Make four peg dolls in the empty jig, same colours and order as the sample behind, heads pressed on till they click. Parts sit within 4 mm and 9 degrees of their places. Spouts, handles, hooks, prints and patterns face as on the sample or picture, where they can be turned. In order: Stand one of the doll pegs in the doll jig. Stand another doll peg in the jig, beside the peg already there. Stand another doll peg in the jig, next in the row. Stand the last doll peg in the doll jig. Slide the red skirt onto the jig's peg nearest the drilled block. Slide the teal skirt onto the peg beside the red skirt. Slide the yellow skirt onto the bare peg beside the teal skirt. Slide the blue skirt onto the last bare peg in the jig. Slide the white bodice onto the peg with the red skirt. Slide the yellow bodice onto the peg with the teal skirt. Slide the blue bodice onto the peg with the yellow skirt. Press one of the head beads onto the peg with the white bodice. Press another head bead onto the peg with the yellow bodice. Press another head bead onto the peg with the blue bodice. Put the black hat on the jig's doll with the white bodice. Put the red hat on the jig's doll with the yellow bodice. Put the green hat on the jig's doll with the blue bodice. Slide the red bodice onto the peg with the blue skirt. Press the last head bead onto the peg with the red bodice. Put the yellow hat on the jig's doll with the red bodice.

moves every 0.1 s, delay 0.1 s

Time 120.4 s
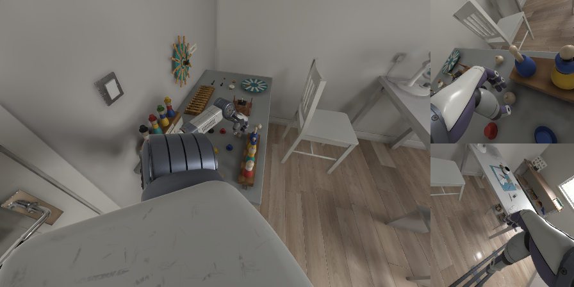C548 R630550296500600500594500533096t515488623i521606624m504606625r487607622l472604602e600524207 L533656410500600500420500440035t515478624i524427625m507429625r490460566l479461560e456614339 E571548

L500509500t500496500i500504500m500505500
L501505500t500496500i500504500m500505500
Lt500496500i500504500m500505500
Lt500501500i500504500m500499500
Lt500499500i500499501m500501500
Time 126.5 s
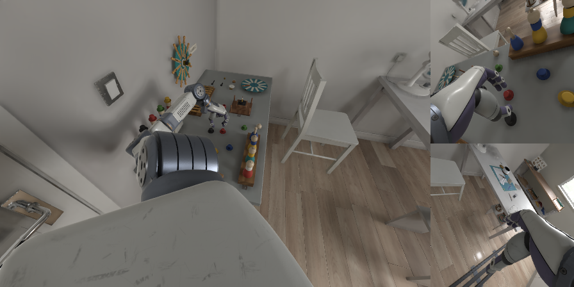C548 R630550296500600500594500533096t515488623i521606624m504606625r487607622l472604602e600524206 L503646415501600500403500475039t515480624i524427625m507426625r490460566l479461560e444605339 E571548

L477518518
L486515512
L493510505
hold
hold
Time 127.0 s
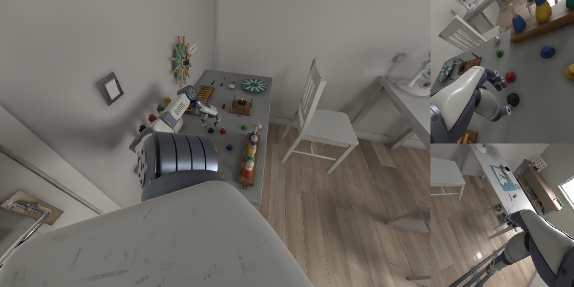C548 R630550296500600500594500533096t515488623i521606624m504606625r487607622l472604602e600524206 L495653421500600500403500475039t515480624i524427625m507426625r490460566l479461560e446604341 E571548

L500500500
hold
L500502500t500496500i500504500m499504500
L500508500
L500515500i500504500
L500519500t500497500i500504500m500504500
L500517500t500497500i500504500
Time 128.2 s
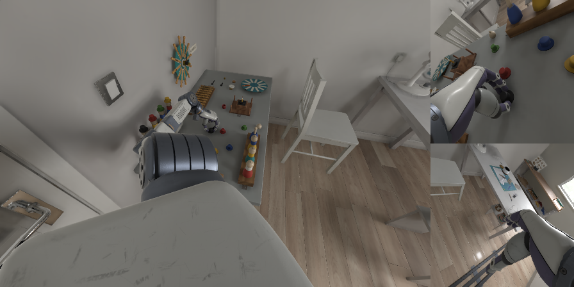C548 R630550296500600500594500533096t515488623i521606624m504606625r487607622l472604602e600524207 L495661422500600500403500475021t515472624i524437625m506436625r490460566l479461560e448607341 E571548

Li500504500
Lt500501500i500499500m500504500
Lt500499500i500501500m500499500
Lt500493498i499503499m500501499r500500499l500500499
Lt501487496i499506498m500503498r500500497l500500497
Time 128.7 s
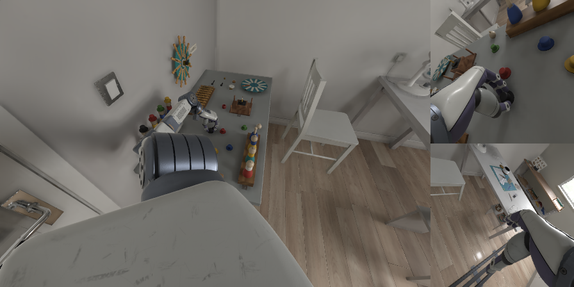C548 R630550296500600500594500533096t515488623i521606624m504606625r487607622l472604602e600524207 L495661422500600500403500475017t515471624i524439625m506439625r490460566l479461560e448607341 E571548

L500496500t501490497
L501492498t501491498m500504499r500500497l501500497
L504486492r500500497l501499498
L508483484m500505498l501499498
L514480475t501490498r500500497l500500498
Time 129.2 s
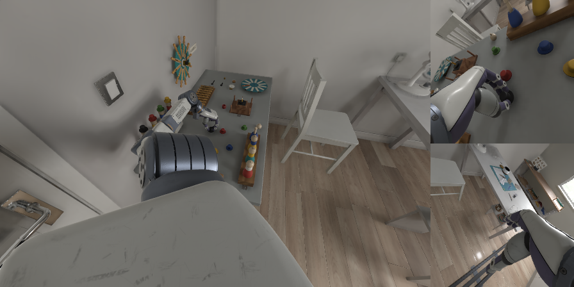C548 R630550296500600500594500533096t515488623i521606624m504606625r487607622l472604602e600524206 L495657420500600500403500475015t515469624i524440625m506439625r490460561l479460556e447606340 E571548

L518478467l500500498
L523477459r500499497l500500498e482503480
L525476454t501489496i499506498l500499498
L527476451t501487496i499507498m500506498r500499498l500499498
L528476449r500499498
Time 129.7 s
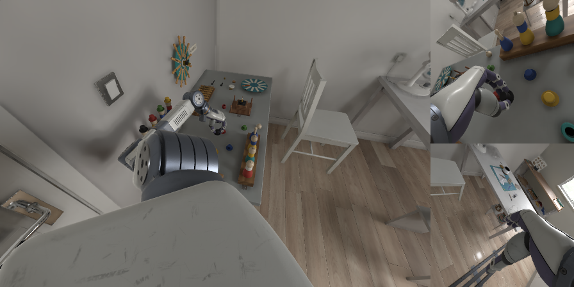C548 R630550296500600500594500533096t515488623i521606624m504606625r487607622l472604602e600524207 L506646400500600501403500475014t515469624i524440625m506439625r490459558l478459552e438609330 E571548

L528477449i498507498l500499499
L528477449r499499499l500499499
L528478450
L528478450
L528479449
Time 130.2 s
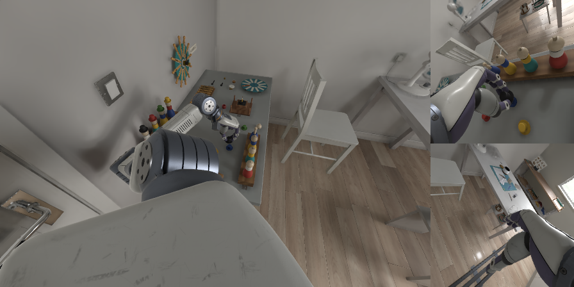C548 R630550296500600500594500533096t515488623i521606624m504606625r487607622l472604602e600524207 L520635376500600501403500475014t515469624i524440625m507439625r490458556l478458551e435611324 E571548

L528479449
L528480450
L527481452
L523485458
L519489466
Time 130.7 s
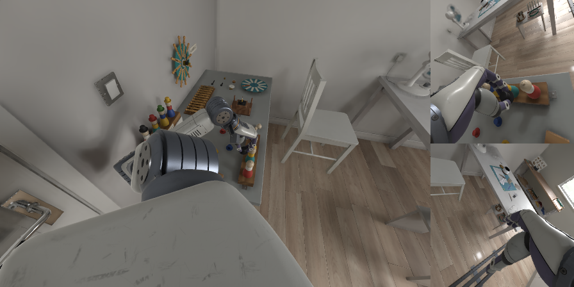C548 R630550296500600500594500533096t515488623i521606624m504606625r487607622l472604602e600524207 L532626353500600501403500475014t515469624i524440625m507439625r490458556l478458551e438612326 E571548

L514495476
L509499484
L504501492
hold
hold
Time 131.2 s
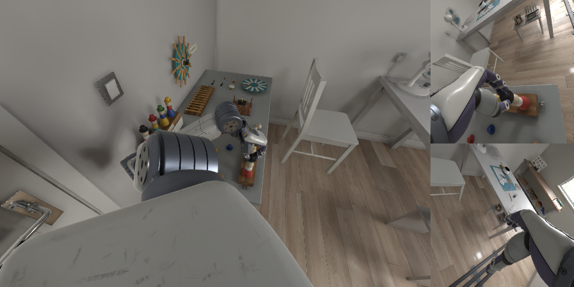C548 R630550296500600500594500533096t515488623i521606624m504606625r487607622l472604602e600524207 L536624346500600500403500475014t515469624i524440625m507439625r490458556l478458551e441613327 E571548

hold
L500502501
L500504500
L500506500
L500506500
L500506500
L500506500
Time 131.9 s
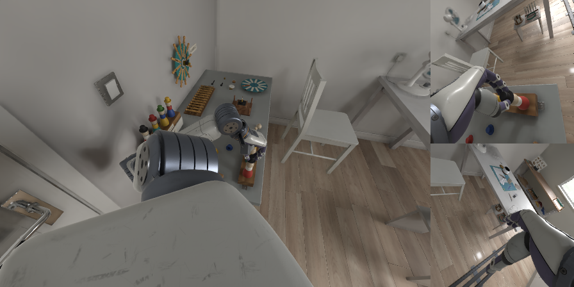C548 R630550296500600500594500533096t515488623i521606624m504606625r487607622l472604602e600524207 L536626346500600500403500475014t515469624i524440625m507439625r490458556l478458551e440613326 E571548

L500506500
L500506500t502488497i499507498m499507497r500499500
L500506500
L500506500
L500504500
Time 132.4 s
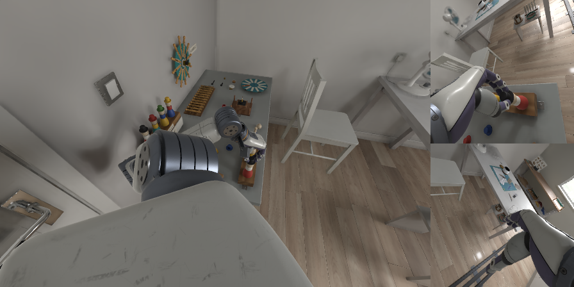C548 R630550296500600500594500533096t515488623i521606624m504606625r487607622l472604602e600524207 L536629346500600500403500475014t516469624i524440625m506440625r490458556l478458551e439614324 E571548

L500502500
hold
hold
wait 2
L500501500
hold
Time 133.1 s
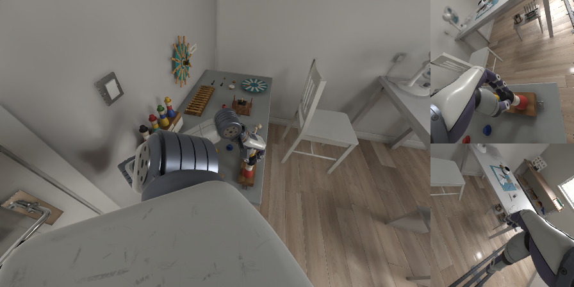C548 R630550296500600500594500533096t515488623i521606624m504606625r487607622l472604602e600524207 L536630346500600500403500475014t516469624i524440625m506440625r490457556l478458551e439614324 E571548

hold
L500500500t500491498i499504499m500504499
L500498500t500497500i500501500m500501500
L499493501500499500500t500501500i500499500m500499500
L499489504500497500500t500503500i500497500m500497500
L496486514500495500500t500505500i500493500m500494500
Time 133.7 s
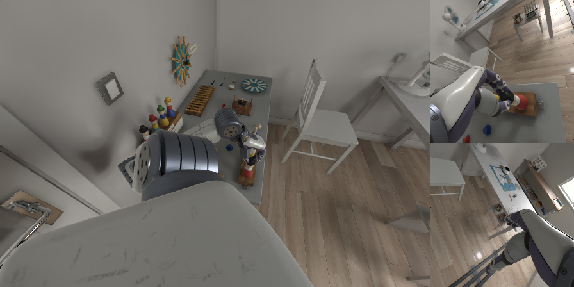C548 R630550296500600500594500533096t515488623i521606624m504606625r487607622l472604602e600524206 L536629346500600500403500475016t516471625i524439626m506439625r490457556l478458551e439614324 E571548

L492488526500493500500t500511500i500486500m500487500r500502503l500500503
L487494541500491500500t500508500i500490500m500490500r500502506l501502505
L483503550500491500500t499504500r500501504l501502506
L481510556500491500500r500500502l500501503
L481514557500491500500r500500502l500500502
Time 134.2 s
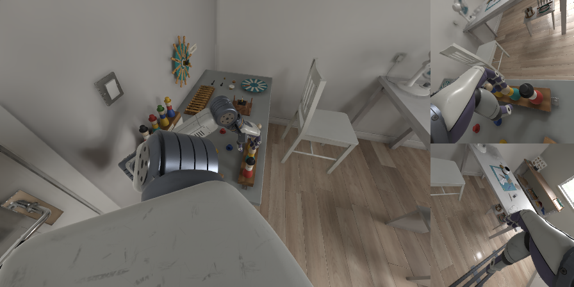C548 R630550296500600500594500533096t515488623i521606624m504606625r487607622l472604602e600524207 L532625360500600500407500464038t516480625i524426626m506427625r490459561l479460556e439612327 E571548

L481517557500491500500l500500502
L482519556501491500500r500500502
L482520555501491500500r500500502
L482520556501491501500r500500502l501501501
L482522556500491501500r500500502
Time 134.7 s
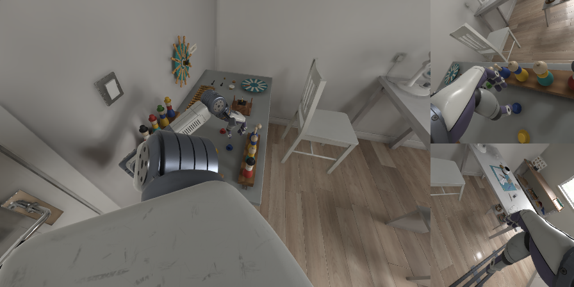C548 R630550296500600500594500533096t515488623i521606624m504606625r487607622l472604602e600524206 L523633386500600500413500451038t515480625i524426626m506427625r490459564l478460558e440612328 E571548

L482523554500491500500r500500502
L483525552501491500500
L484526549501490500500
L487526541501491500500
L490524531501491500500
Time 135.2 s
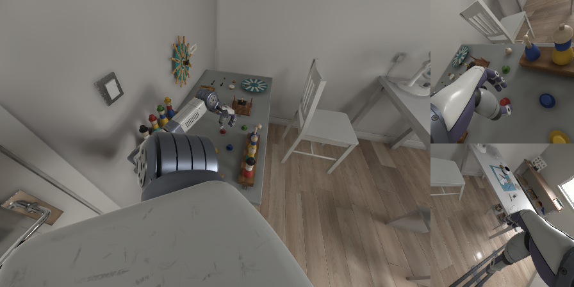C548 R630550296500600500594500533096t515488623i521606624m504606625r487607622l472604602e600524206 L514646413500600499422500437038t515480625i524426626m506427625r490459566l479461559e447611336 E571548

L494520519501493501500
L497515510501495501500
L500508504
hold
hold
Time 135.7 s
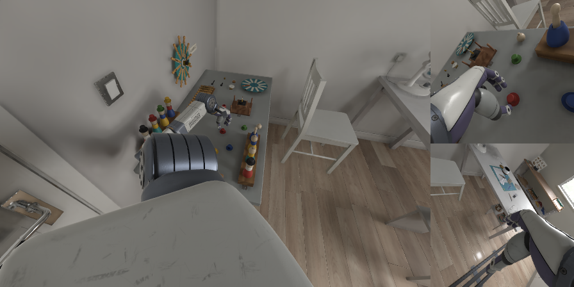C548 R630550296500600500594500533096t515488623i521606624m504606625r487607622l472604602e600524207 L512653421500600500428500431038t515480625i524426626m506427625r490459566l479461559e449612337 E571548

hold
L500507499t500494500i500506500m500504500
L500515499
L500519499t500494500i500506500m500504500
L500517500500499499500t500495500i500506500m500505500
L500512500t500495500i500506500
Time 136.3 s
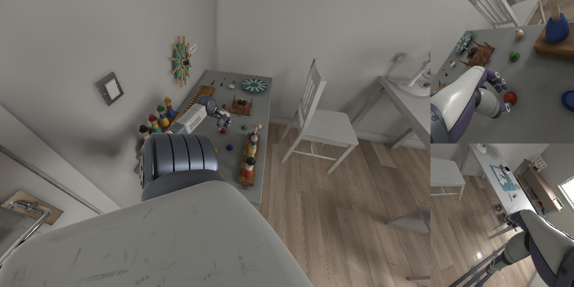C548 R630550296500600500594500533096t515488623i521606624m504606625r487607622l472604602e600524207 L512657420499600500428500431028t515474625i524432626m506431625r490459566l479461559e450613336 E571548

L500508500t500495500i500506500m500505500
Lt500495500i500506500m500505500
Lt500499499i500502499
Lm500505500
Lt501495499i499504499m500501500
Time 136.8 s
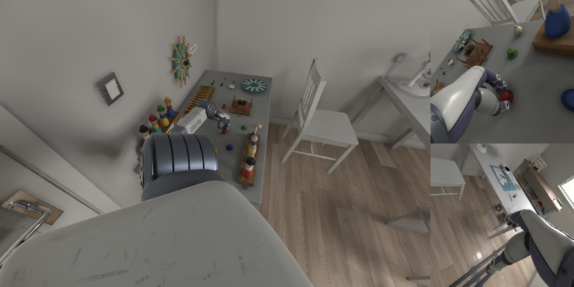C548 R630550296500600500594500533096t515488623i521606624m504606625r487607622l472604602e600524207 L512661421500600500428500430017t515470625i524439626m506437625r490459566l479461559e451614335 E571548

Lt501488498i499506499m500502499r500500498l500500499
Lt501486497i499507499r500500497l500500497
L500497500m500504498l501500497
L501492498r500500497
L503484493i498507498r500500497l501499498
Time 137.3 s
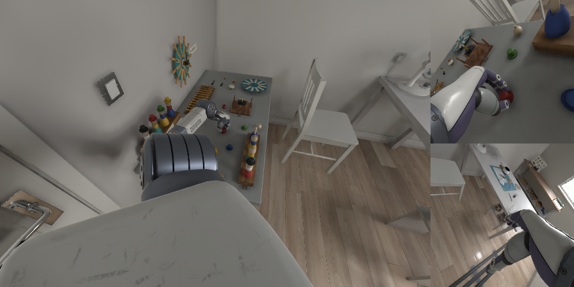C548 R630550296500600500594500533096t515488623i521606624m504606625r487607622l472604602e600524207 L512661420500600500428500430014t514468625i525439626m506437625r490460563l479461557e451614335 E571548

L507478486m500505498l500500498
L513474476r500500497l500500498
L517473467l500500498
L522471458r500499497l500499498
L524471453t502487496i499509497m500506497l500499498e497507487
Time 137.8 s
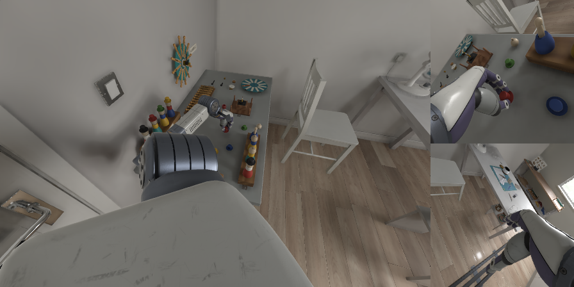C548 R630550296500600500594500533096t515488623i521606624m504606625r487607622l472604602e600524207 L516651412500600500428500430014t514468625i524439626m506438625r490460560l479460554e448614333 E571548

L526470449t502485496m500507497r500499498l500499498
L526470449t502485495r500499498
L527470450i498509497l500499499
L527471450r500499499
L526472451
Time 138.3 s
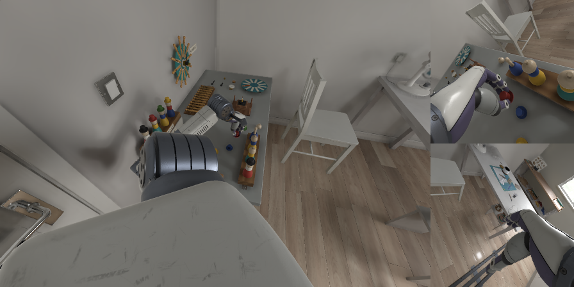C548 R630550296500600500594500533096t515488623i521606624m504606625r487607622l472604602e600524207 L529635387500600501429501430014t514468624i525440626m506438625r490458556l478459551e448617328 E571548

L525473451
L523477457
L519483464
L513492475
L508498484
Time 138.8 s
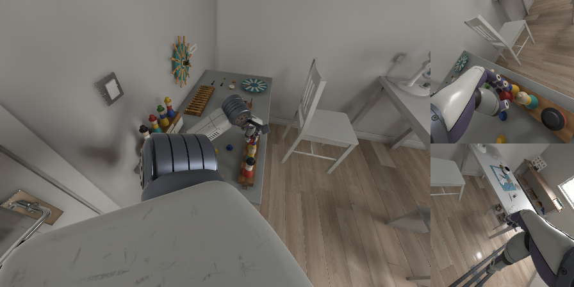C548 R630550296500600500594500533096t515488623i521606624m504606625r487607622l472604602e600524207 L540624366500600501429501430014t514468624i525440626m506438625r490458556l478458551e453618331 E571548

L504501493t503487496i498508497m500506497r499499499
L502501497t502490497i498507498m500505498
hold
Lt502489497m500504499
hold
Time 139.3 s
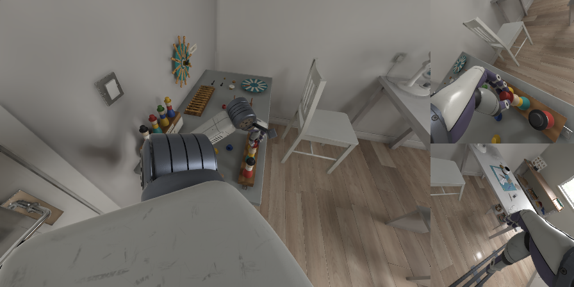C548 R630550296500600500594500533096t515488623i521606624m504606625r487607622l472604602e600524207 L541625363500600500428500430014t515468624i524440626m506438625r490457556l478458551e454619331 E571548

L500502500
L500504500
L500506499
L500506499
L500506500
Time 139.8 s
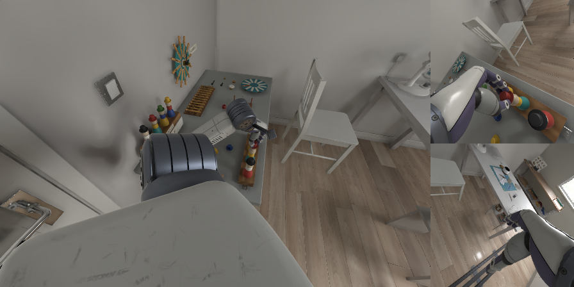C548 R630550296500600500594500533096t515488623i521606624m504606625r487607622l472604602e600524207 L541626363500600500428500430014t515468624i524440626m506438625r490457556l478458551e454619330 E571548

L500506500
L500506500
L500506500
L500506500
L500506500
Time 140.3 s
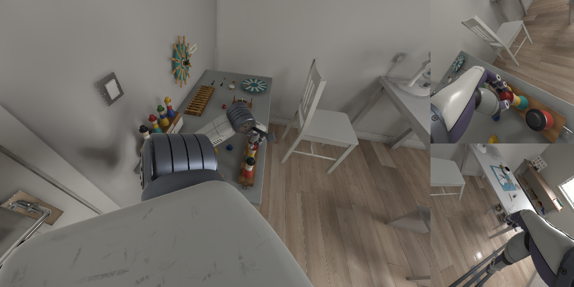C548 R630550296500600500594500533096t515488623i521606624m504606625r487607622l472604602e600524206 L541629363500600500428500430014t515468624i524440626m506438625r490457556l478458551e453620329 E571548

hold
L500502500
hold
hold
Lt502488497m500505498
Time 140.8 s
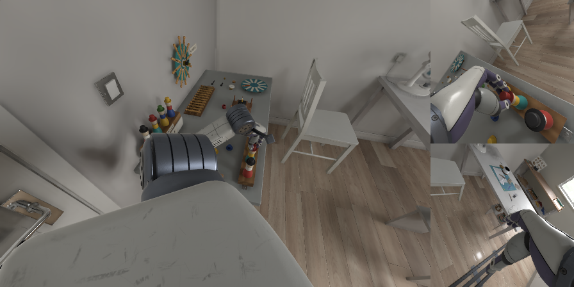C548 R630550296500600500594500533096t515488623i521606624m504606625r487607622l472604602e600524207 L541630363500600500428500430014t515468624i524440626m506438625r490457556l478458551e453620328 E571548

L500500500t501494499i499503499m500502499
L500498500t500501500i500499500m500499500
L500493501t500502500i500497500m500497500
L500487503500499500500t500504500i500496500m500496500
L500482513500498500500t500511499i500487499m500488500r500502502l500501502
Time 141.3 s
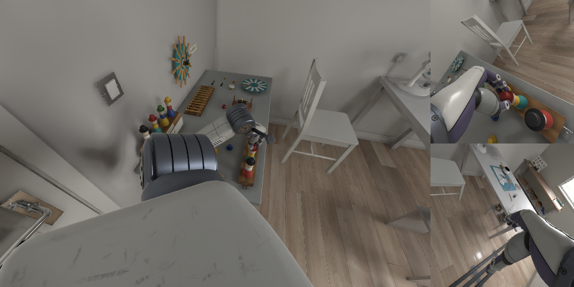C548 R630550296500600500594500533096t515488623i521606624m504606625r487607622l472604602e600524207 L541629363500600500428500430018t515470625i524438626m506436625r490457556l478458551e453620328 E571548

L501480525500498500500m500491500r500501504l500501503
L502488542500498500500t500507500i499492500r501503505l501503504
L502498555500498500500t500502500i499498500r500501506l501501505
L502510561500497500500
L502515562500497500500r500500504l500500503
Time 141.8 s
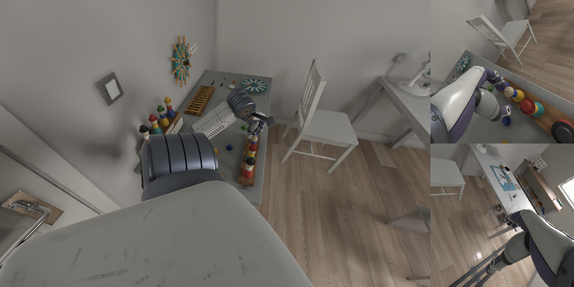C548 R630550296500600500594500533096t515488623i521606624m504606625r487607622l472604602e600524207 L542623377500600500431500428039t515480624i524426626m506426625r490460561l478461555e457616337 E571548

L502519561500497500500
L502522560501497500500r500500502l500500502
L502525559501497500500
L502529557r500500501l501500501
L502533554501498500500
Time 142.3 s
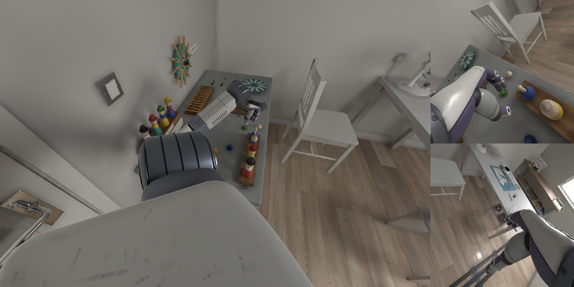C548 R630550296500600500594500533096t515488623i521606624m504606625r487607622l472604602e600524207 L543633409500600499434499425039t515480624i523426625m506426625r490460566l478461559e465611346 E571548

L501537548501497500500
L501538537501497500500
L501535525501497500500
L501528513
L501520506
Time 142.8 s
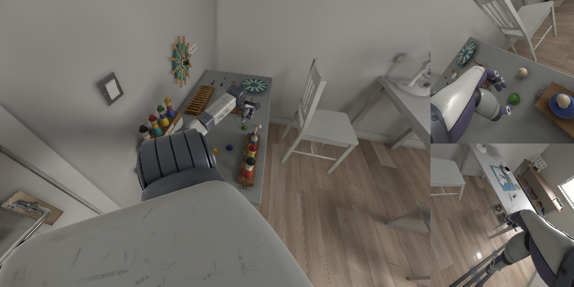C548 R630550296500600500594500533096t515488623i521606624m504606625r487607622l472604602e600524206 L543649427500600499437499422039t515480624i523426625m506426625r490460566l479461560e473611349 E571548

L500511501501499500500
L500504500
hold
hold
hold
L500507500t500496500i500505500m500505500
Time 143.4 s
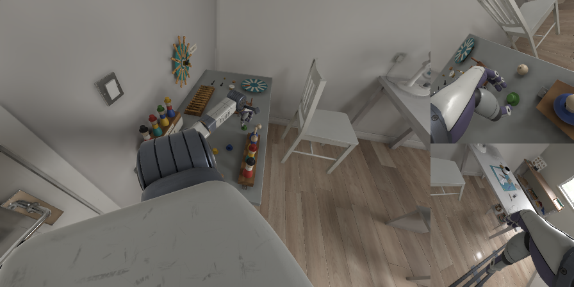C548 R630550296500600500594500533096t515488623i521606624m504606625r487607622l472604602e600524207 L543653428500600500438500421039t515480624i523426625m506426625r490460566l479461560e474612348 E571548

L500515499
L500519499t500496500i500505500m500505500
L501517499t500496500i500505500m500505500
L501512500i500505500m500505500
L500508500t500497500i500505500m500505500
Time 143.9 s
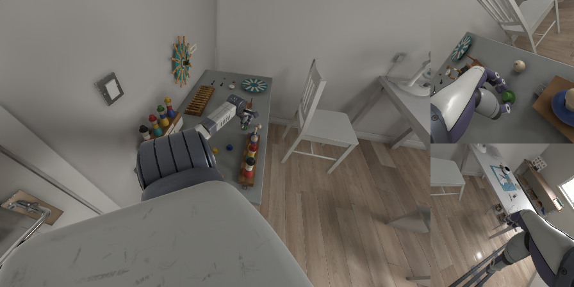C548 R630550296500600500594500533096t515488623i521606624m504606625r487607622l472604602e600524206 L543659428500600500438500421027t515475624i523433626m506433625r490460566l479461560e474613347 E571548

L500504500t500496500i500506500m500505500
Lt500496500i500506500m500505500
Lt500496500i500506500m500505500
Lt500501500i500501500m500505500
Lt500495499i500503499m500502499
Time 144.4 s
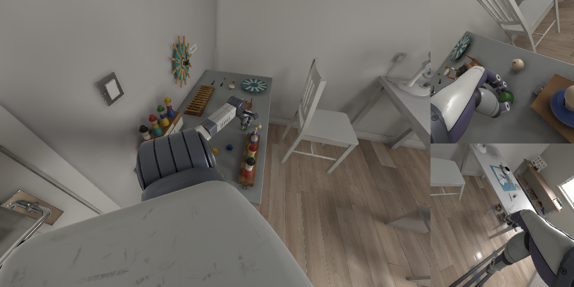C548 R630550296500600500594500533096t515488623i521606624m504606625r487607622l472604602e600524207 L543661428500600500438500421017t515472625i524440626m506440626r490460566l479461560e475614347 E571548

L500500500t501488497i499504498m500503498r500500497l500500498
L500497500t501485496i499506498
L500492500m500504498r500500497l501500497
L500484500i499508498m499507498r500500497
L500476499m499507497r500500497l501499497
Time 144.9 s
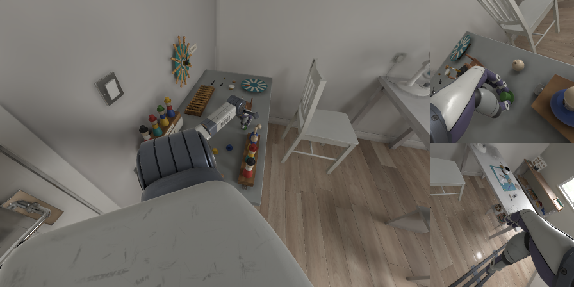C548 R630550296500600500594500533096t515488623i521606624m504606625r487607622l472604602e600524206 L543658427500600500438500421015t515470624i524441626m506440625r490460562l479461557e474613347 E571548

L500467496r500500497
L501460491t502487497i498508497r500500497l500500498
L501455482t502486496r500499497l500500498
L501453474l500500498
L502457464t502485496r500499498l500499498
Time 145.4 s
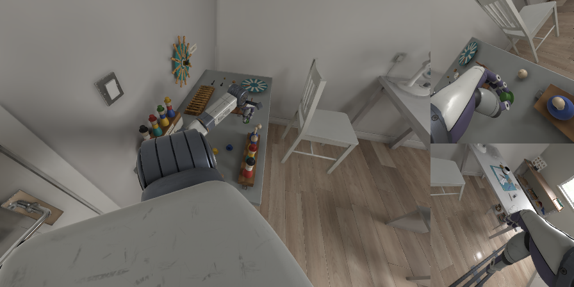C548 R630550296500600500594500533096t515488623i521606624m504606625r487607622l472604602e600524206 L544642423500600500438500421014t515471624i524442626m506441625r490460558l479460553e471611348 E571548

L503464456
L503472448
L503478445r499499499l500499499
L503484444
L504487447
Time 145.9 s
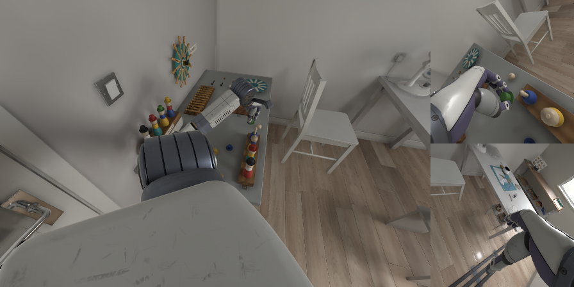C548 R630550296500600500594500533096t515488623i521606624m504606625r487607622l472604602e600524207 L545627401500600501438500421014t515470624i524441626m506441625r490459557l478459551e465612345 E571548

L503491454r500498499
L503495462
L502500474
L501503483
hold
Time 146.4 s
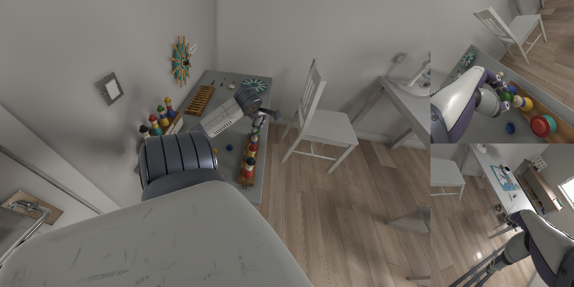C548 R630550296500600500594500533096t515488623i521606624m504606625r487607622l472604602e600524207 L546624382500600500438500421014t515470624i524441626m506441625r490457556l478458551e462616339 E571548

hold
hold
L501500500
L501502500
L501505500
L501507500
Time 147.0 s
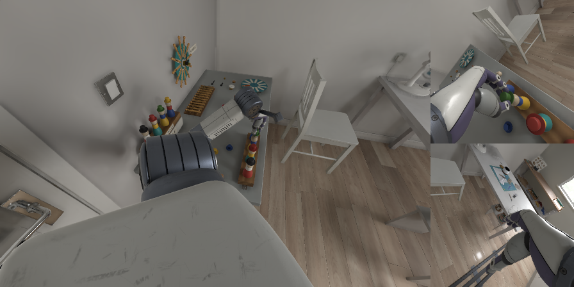C548 R630550296500600500594500533096t515488623i521606624m504606625r487607622l472604602e600524207 L546625381500600500438500421014t515470624i524441626m506441625r490457556l478458551e462617339 E571548

L501507500
L501506500
L500505500
L500505500
L500506500
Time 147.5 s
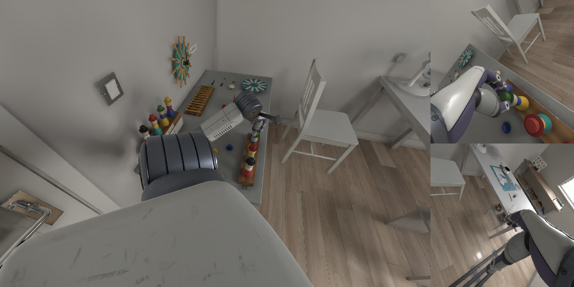C548 R630550296500600500594500533096t515488623i521606624m504606625r487607622l472604602e600524206 L547628381500600500438500421014t515470624i524441626m506441625r490457556l478458551e462617338 E571548

L500507500
L500506500
hold
hold
hold
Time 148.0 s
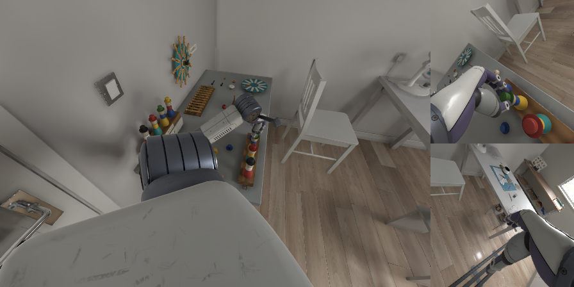C548 R630550296500600500594500533096t515488623i521606624m504606625r487607622l472604602e600524207 L547630381500600500438500421014t515470624i524441626m506441625r490457556l478458551e462618337 E571548

L500499500t500493498i499504499m500503499
L500497500t500501500i500501500m500501500
L500492501500499500500t500502500i500498500m500498500
L499488504501498499500t500504500i500496500m500496500
L495482514502495499500t500509500i501486500m500487500r500501502l500501501
L491480526502493499500t500512500i500483499m500484500r500504503l501503503
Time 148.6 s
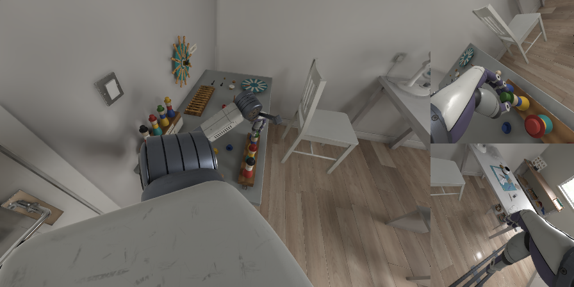C548 R630550296500600500594500533096t515488623i521606624m504606625r487607622l472604602e600524206 L546627382500600500440501420021t515474624i524438626m506438625r490457556l478458551e462618338 E571548

L486481541502492499500t500507500i500488500m500488500r500501505l501502505
L483485552502492499500i499495500m500495500r500501504
L481490559502492498500r500499505l500500502e500486516
L481492561502492498500r500501505l500500502
L480495561502492499500
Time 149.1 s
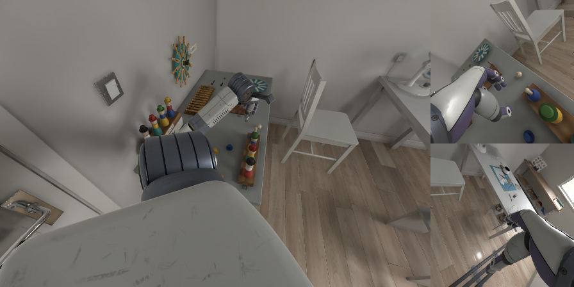C548 R630550296500600500594500533096t515488623i521606624m504606625r487607622l472604602e600523206 L539619404502600503450504413044t515483624i523424626m506424625r490459563l479461556e463613344 E571548

L480497561503492499500r500500502l500500502
L480498561503492499500r500500501
L480499560503492499500l500500502
L480499561503491499500
L480500561503491499500l501500501
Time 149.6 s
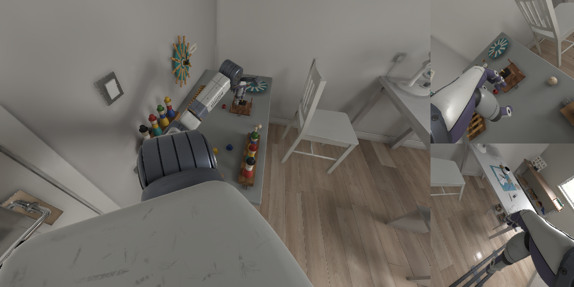C548 R630550296500600500594500533096t515488623i521606624m504606625r487607622l472604602e600523207 L529618436503600507464508407044t515483624i523424626m506424625r490460566l478461559e467604353 E571548

L481500562504492500500
L481500562504492500500
L482501560503492500500
L482502558503492499500
L484503551504492499500
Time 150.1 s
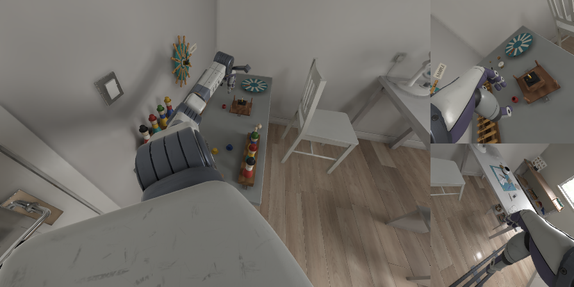C548 R630550296500600500594500533096t515488623i521606624m504606625r487607622l472604602e600523207 L521618461503599511475511404044t515483624i523424626m506424625r490460566l479461559e474594361 E571548

L486504542504492500500
L491505529503493500500
L495505519502495501500
L499504509
L500502503
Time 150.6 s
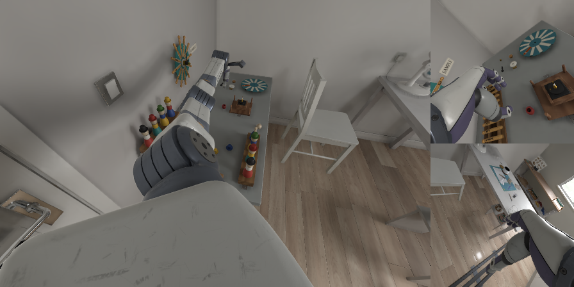C548 R630550296500600500594500533096t515488623i521606624m504606625r487607622l472604602e600523207 L515620477502599515485515402044t515483624i523424626m506424625r490460566l479461559e486581367 E571548

L500500500501500500500
L500500500
hold
R500502500 L501502500
R501507500e500506500 L501507500e500505500
